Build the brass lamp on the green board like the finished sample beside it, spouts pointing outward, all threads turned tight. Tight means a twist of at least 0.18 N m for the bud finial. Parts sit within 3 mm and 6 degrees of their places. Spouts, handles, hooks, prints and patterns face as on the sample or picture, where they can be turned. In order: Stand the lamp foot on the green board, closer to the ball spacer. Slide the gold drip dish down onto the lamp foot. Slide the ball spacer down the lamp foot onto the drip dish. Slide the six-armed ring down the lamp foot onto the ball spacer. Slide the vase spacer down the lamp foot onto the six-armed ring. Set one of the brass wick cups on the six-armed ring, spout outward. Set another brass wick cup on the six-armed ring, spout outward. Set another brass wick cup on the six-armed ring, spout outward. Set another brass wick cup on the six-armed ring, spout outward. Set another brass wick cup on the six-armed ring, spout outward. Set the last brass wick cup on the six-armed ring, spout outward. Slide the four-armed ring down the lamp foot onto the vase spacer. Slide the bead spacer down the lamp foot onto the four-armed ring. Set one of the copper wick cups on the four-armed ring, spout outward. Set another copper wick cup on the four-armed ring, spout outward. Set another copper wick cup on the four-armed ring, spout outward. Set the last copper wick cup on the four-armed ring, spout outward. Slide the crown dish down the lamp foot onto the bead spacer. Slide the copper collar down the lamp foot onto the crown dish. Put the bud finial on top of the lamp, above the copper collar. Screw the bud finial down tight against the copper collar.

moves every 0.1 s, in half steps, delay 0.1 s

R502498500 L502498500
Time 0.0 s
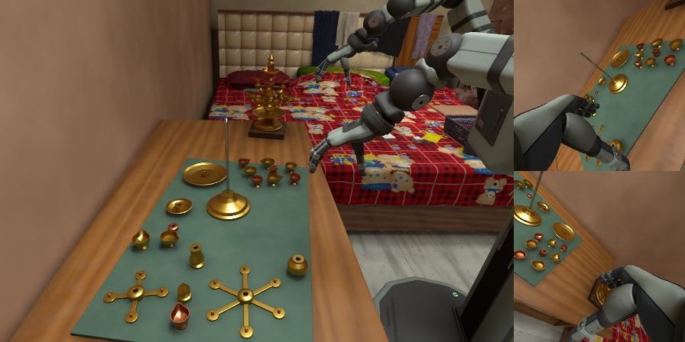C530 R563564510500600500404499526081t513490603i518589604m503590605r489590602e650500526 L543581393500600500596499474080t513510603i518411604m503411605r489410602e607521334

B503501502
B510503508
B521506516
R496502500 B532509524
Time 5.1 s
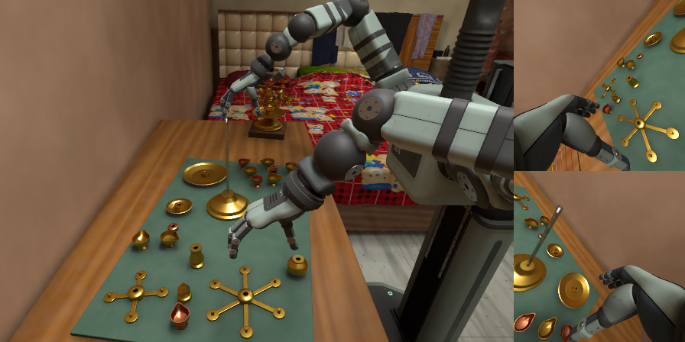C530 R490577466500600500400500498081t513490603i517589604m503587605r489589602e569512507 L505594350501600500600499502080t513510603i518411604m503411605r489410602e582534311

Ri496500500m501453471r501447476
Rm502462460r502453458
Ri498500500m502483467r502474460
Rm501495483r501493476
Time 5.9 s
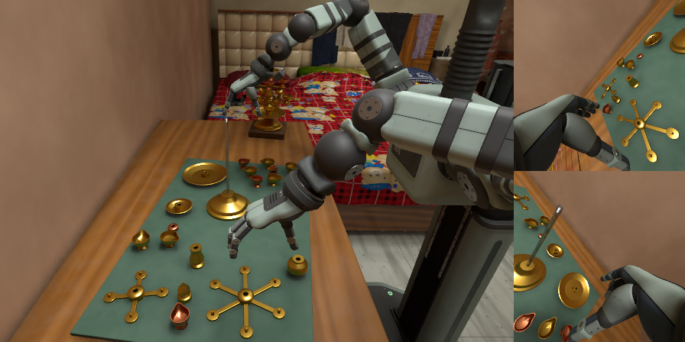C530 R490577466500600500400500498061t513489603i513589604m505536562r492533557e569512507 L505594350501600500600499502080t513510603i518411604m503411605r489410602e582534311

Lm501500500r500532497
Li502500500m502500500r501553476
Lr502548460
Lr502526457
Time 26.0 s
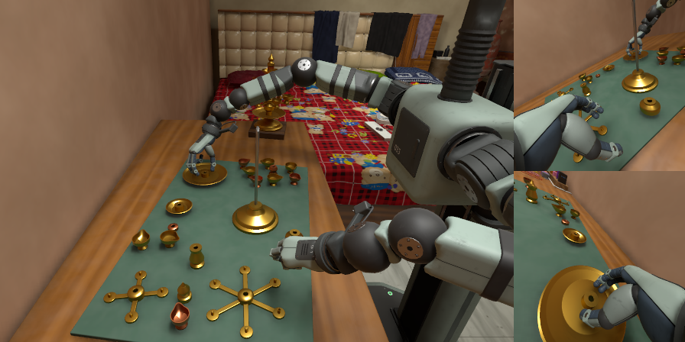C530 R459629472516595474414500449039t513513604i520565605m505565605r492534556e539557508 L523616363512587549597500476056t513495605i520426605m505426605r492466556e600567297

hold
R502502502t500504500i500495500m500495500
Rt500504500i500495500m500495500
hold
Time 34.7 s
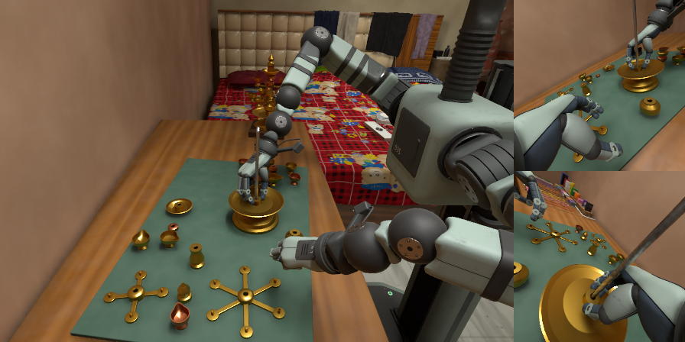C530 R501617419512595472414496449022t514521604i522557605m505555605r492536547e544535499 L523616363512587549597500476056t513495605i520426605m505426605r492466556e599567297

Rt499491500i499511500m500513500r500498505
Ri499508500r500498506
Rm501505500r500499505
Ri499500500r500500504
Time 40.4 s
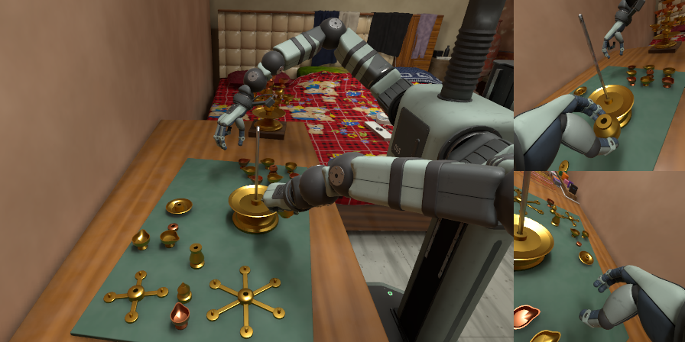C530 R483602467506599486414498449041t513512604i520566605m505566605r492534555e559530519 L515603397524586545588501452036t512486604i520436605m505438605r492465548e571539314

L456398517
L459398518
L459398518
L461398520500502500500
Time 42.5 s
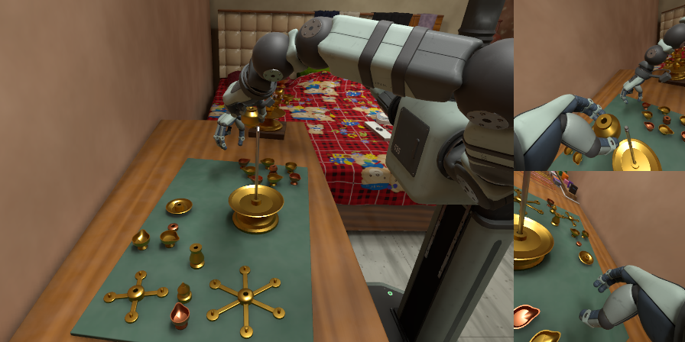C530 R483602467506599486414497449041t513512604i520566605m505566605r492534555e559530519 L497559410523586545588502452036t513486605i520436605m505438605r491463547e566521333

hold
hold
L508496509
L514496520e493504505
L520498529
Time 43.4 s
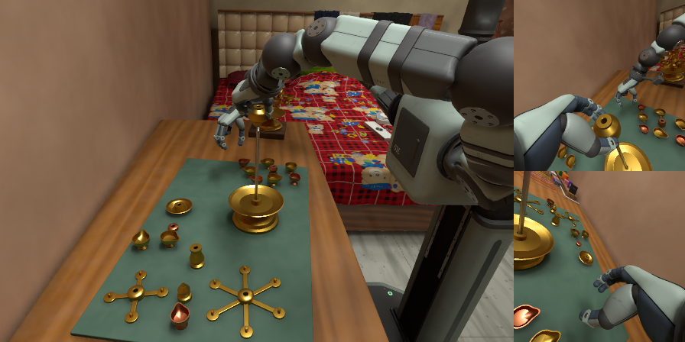C530 R483602467505599486414497449041t513512604i520566605m505566605r492534555e559530519 L500561416523586545588502452036t513486605i520436605m505438605r491463547e565521334

L502512500
L502510500
L504510499
hold
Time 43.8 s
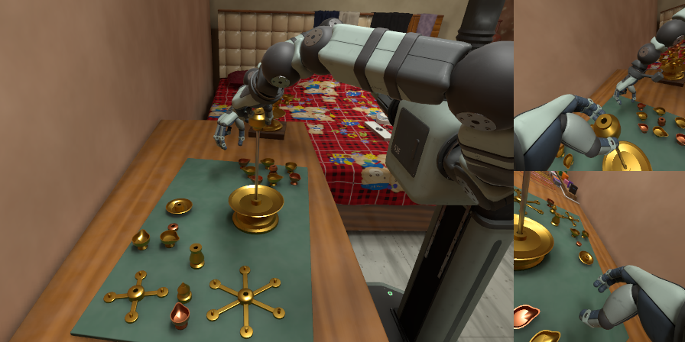C530 R483602467506599486414497449041t513512604i520566605m505566605r492534555e559530519 L501564417523586545588502452036t513486605i520436605m505438605r491463547e564522334

L502500498
hold
hold
L504508499
L504524499
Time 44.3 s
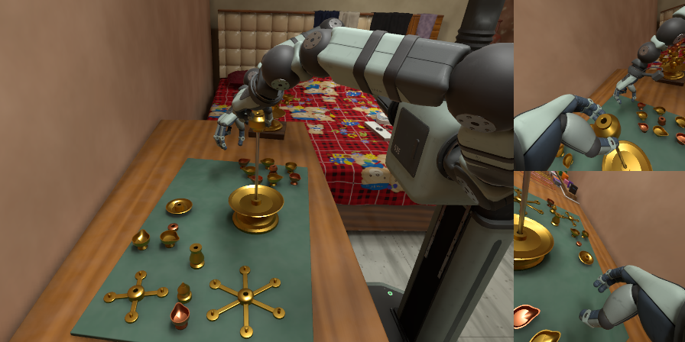C530 R483602467506599486414497449041t513512604i520566605m505566605r492534555e559530519 L500565417523586545588502452036t513486605i520436605m505438605r491463547e564522334

L502544498
L502562498
L502580498
L502592498
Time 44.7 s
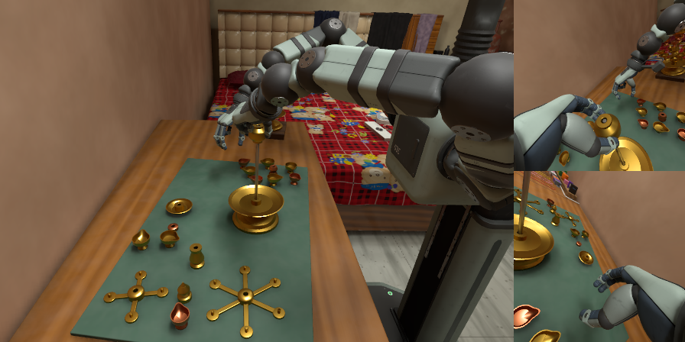C530 R483602467505599486414497449041t513512604i520566605m505566605r492534555e559530519 L501576417523586545588502452036t514486605i520435605m505438605r491463547e561527332

L502600498
L504600497
L504594497
L502584498e469550498
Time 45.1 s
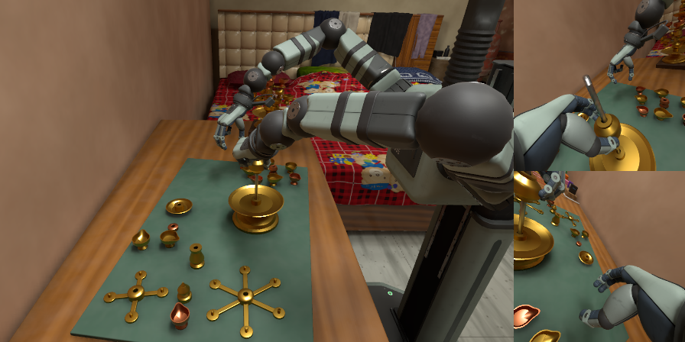C530 R483602467506599486414497449041t513512604i520566605m505566605r492534555e559530519 L501597417523586545588502452036t514486605i520435605m505438605r491463547e555535331

L502566500e475542499
L502548498e482530502
L502530500e489516504
L502518500t501485497i499508499m499507498
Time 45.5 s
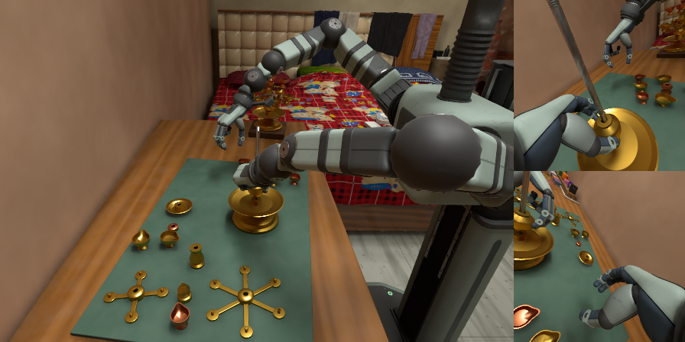C530 R482602467506599486414497449041t513512604i520566605m505566605r492534555e559530519 L501611417523586545588501452036t514486605i520435605m505438605r491463547e551542331

L502508500t500495500i500503500m500502500
L502498498t500501500i500499500m500499500
hold
Li500499500m500499500
Lt500501500i500499500m500499500
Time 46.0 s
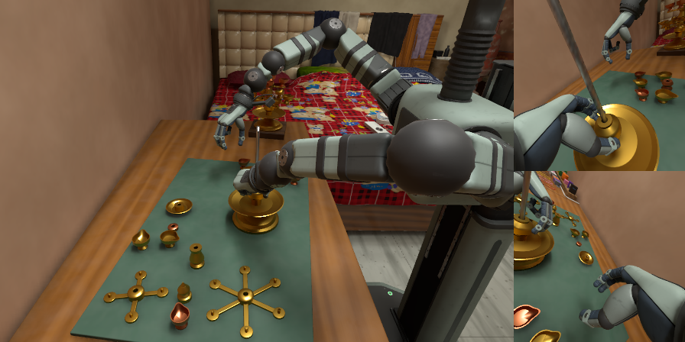C530 R483602467505599486414497449041t513512604i520566605m505566605r492534555e559530519 L501613417523586545588502452040t514488605i520433605m505436606r491463547e551542331

Lt500502500i500497500m500497500
Lt499506500i500494500m500492500r500501502
Lt499508500i500492500m500491500r500502505
Lt499506500i500495500r501502505
Lt499503500i500498500r501502506
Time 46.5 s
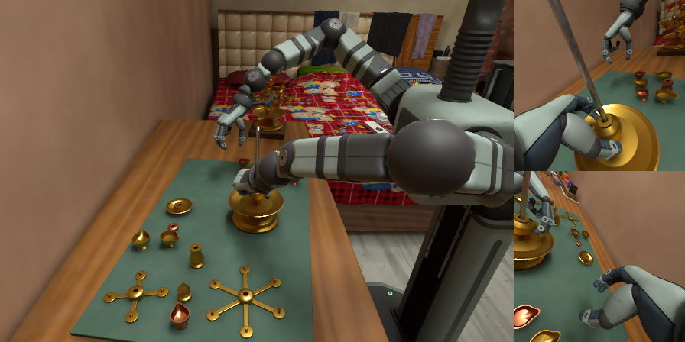C530 R483602467506599486414497449041t513512604i520566605m505566605r492534555e559530519 L501613417523586545588502452053t513494605i520427605m505429606r491465550e551542331

L502498500
L499488494r500500503
L495476487t500499500i500501500m500502500
L491460475t500496500i500504500m500505500
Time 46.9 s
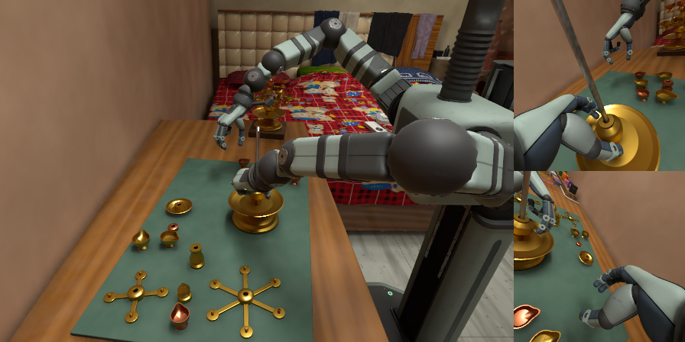C530 R483602467506599486414497449041t513512604i520566605m505566605r492534555e559530519 L500610415523586545588502452056t513495605i520426605m505427606r492466555e552541331

L490450461500502500500
L487454437500504500500i500505500
L486466417500506500500t500496500
L483478404500510500500t500499500i500501500m500502499
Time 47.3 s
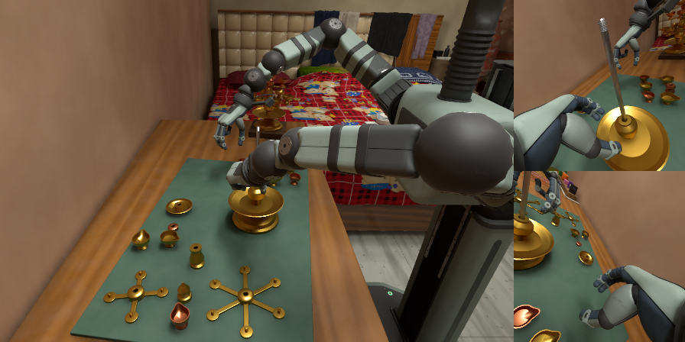C530 R483602467505599486414497449041t513512604i520566605m505566605r492534555e559530519 L497601403524586545586502450047t513492605i520431605m505431606r492466555e558538325

L482488398500514498500t500492500i499503500m500505499r500500499
L481496396498516498500t500499500i500501500m500501500r500500501
L480504398498518500500t500496500i500503500m500502500r500501500
L480510400500518500500t500502500i500499500m500498501r500500501
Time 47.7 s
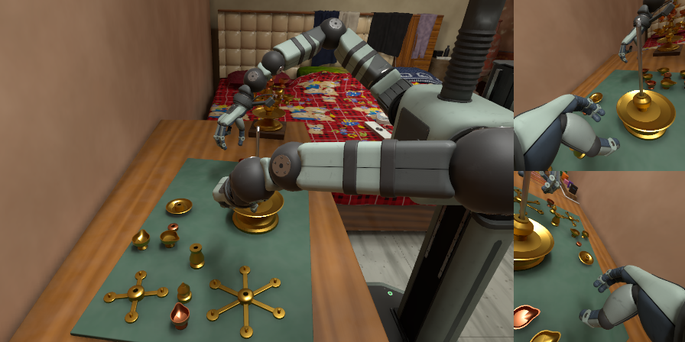C530 R483602467505599486414497449041t513512604i520566605m505566605r492534555e559530519 L493600381530586541580501440041t513488605i520433605m505434605r492466555e562540320

L484518399500518500500i500499500m500498500
L488530400498518500500i500499500
L491540406498518500500
L497552415498516498500
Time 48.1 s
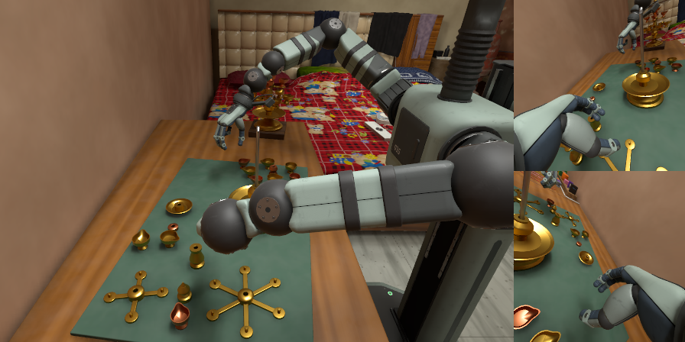C530 R483602467505599486414497449041t513512604i520566605m505566605r492534555e559530519 L490607360535586537572501430044t513489605i520432605m505432605r492466556e560545320

L502556428500514498500
L509552453500510500500
L510542480
L509522496
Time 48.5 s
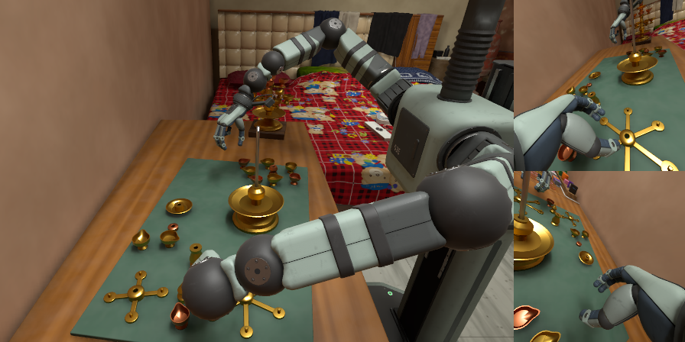C530 R482602467506599486414498449041t513512604i520566605m505566605r492534555e559530519 L490616349538586534566500425044t513489605i520432605m505432605r492466556e557551320

hold
hold
hold
hold
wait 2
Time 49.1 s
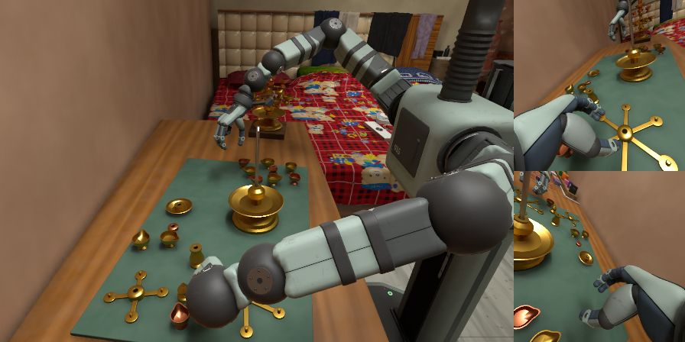C530 R483602467505599486414497449041t513512604i520566605m505566605r492534555e559530519 L491618349538586534567500425044t513489605i520432605m505432605r492466556e557552320

hold
L501498504
hold
L502498502
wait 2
Lt499502500i499497500m500504499
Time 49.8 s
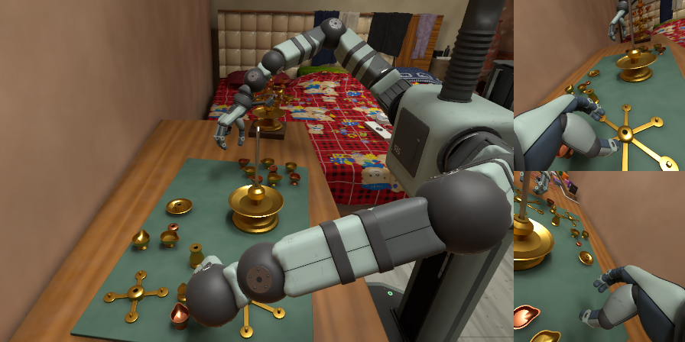C530 R483602467505599486414498449041t513512604i520566605m505566605r492534555e559530519 L491618349538586534567500425044t513489605i520432605m505432605r492466556e557552320

Lt499509501i497490501m499515491
Lt500515500i496484500m499527476
Lt501516499i496485499m500527464
Lt500514498i495490498m501515468
Lt500509498i496493498m501506480
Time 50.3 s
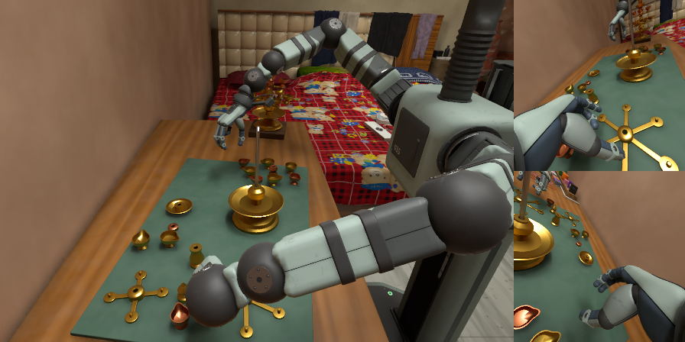C530 R483602467505599486414497449041t513512604i520566605m505566605r492534555e559530519 L491618349538586534567500425052t513504605i516416606m504461577r492466556e557552320

Li498496499
Lm500501496
Lm500500498
L502500502t500497501i500503501
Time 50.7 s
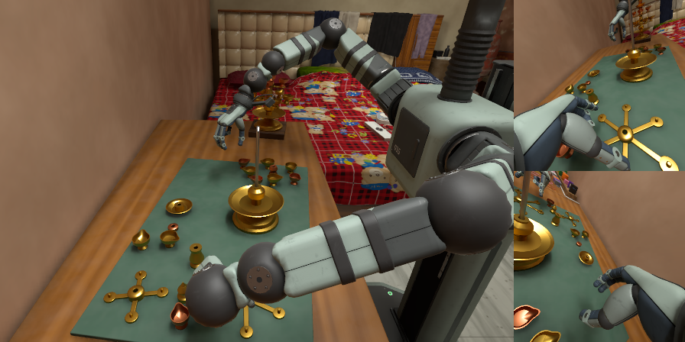C530 R483602467505599486414497449041t513512604i520566605m505566605r492534555e559530519 L491618349538586534567500425061t513511603i513411604m505463563r492466556e557552320

L505504503500502500500t500494501i500506501
L505506505t500491501i500509501
L507508507t500489501i500510501
L508510509498500500500t500489500i500510500
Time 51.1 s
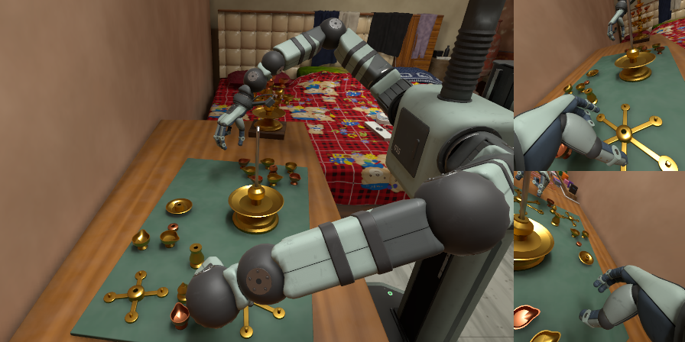C530 R483602467505599486414498449041t513512604i520566605m505566605r492534555e559530519 L491620350538586534566500425047t513502605i513420605m505463562r492466556e556552320

L510512508t500489500i500511500
L510516508t500496500i500501500
L510518508t500494500i500506500m500500499r500500499
L510520510500502502500t500501500i500501500m500501500
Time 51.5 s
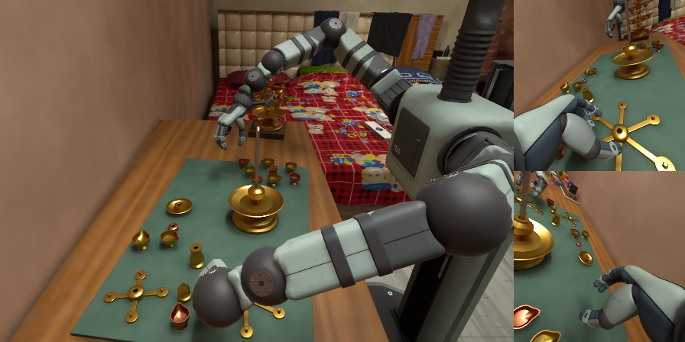C530 R483602467505599486414497449041t513512604i520566605m505566605r492534555e559530519 L493624351538586533566499425035t513493605i513427606m505463562r492466556e557553319

L510518510t500497500i500504500m500500501
L510516508t500497500i500502500m500500501
L510514508t500494500i500507500m500500499
L509514506t500501500i500501500m500500499r500500501
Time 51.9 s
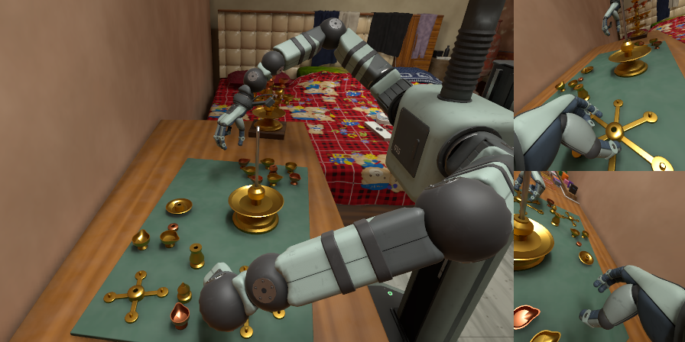C530 R483602467505599486414497449041t513512604i520566605m505566605r492534555e559530519 L495627353538587533565500424029t513490605i513432606m505464563r492466555e557554319

L509512506t500501500i500501500
L507510505t500501500i500498500
L505506503t500499500m500500501
L505504503t500497500i500503500
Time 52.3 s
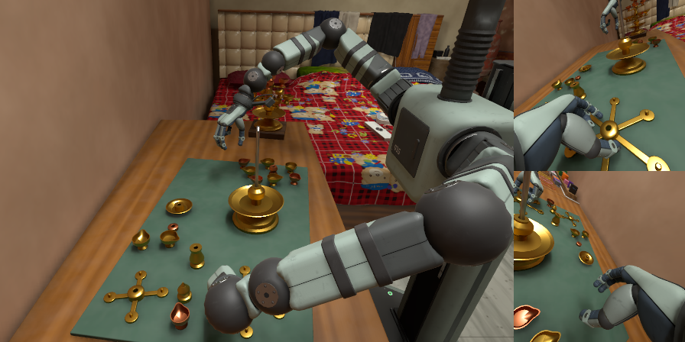C530 R483602467505599486414497449041t513512604i520566605m505566605r492534555e559530519 L496630354538587533565500424029t513490605i513433606m505464562r492466556e557555318

L505504503t500495500i500505500
L505504503t500495500
Lt500495500i500505500
Lt500495500i500506500
